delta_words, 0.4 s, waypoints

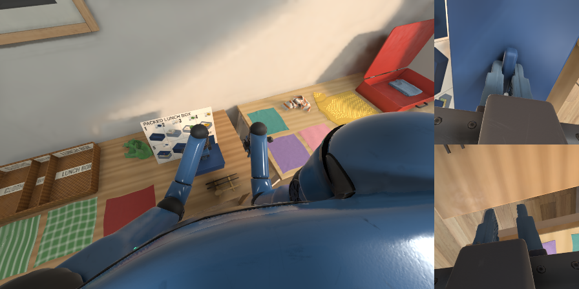R 184 757 403, -1 100 0, -26 0 96, 27. L -79 724 361, -1 100 -1, 31 -1 -95, 13. Base. Camera 1661, 0 85 52, 100 0 0

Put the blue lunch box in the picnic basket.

R left 4 up 2 near 2 tipaway 0 L left 5 up 3 near 2 tipaway 0 close 13 B501513500
